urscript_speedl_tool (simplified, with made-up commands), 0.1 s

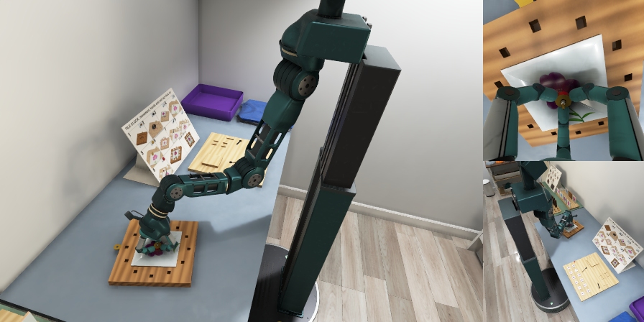R -206 830 592, 0 100 0, 73 0 68, 21, tips 0 -20 136, 17 10 136, -16 9 136. Base. Camera 857, 5 60 80, 100 -9 0

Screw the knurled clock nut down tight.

speedl(in_tool([0.000, 0.008, -0.003, -0.02, 0.01, -1.74]), a=5)
rq_move(213)
set_thumb([0.000, 0.000, 0.000])
set_index([0.000, 0.000, 0.000])
set_middle([-0.012, 0.001, -0.008])
set_base([0.000, 0.000, 0.00])
